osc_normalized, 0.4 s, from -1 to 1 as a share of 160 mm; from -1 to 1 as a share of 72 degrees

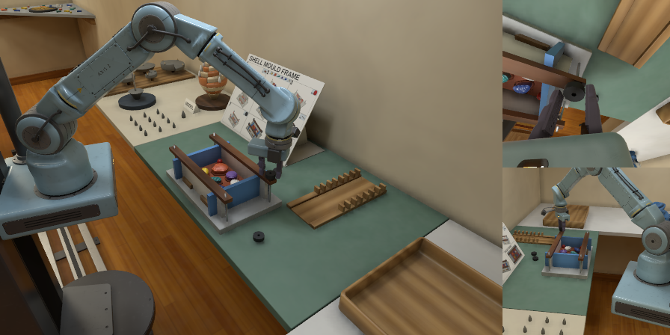R 606 -244 123, 0 1 -100, 76 -65 -1, 36. Base. Camera 265 -961 657, 29 78 -55, 94 -35 0

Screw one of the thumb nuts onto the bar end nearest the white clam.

[0.023, 0.087, 0.001, -0.002, 0.000, 0.673, 0.00, 0.000, 0.000, 0.000]
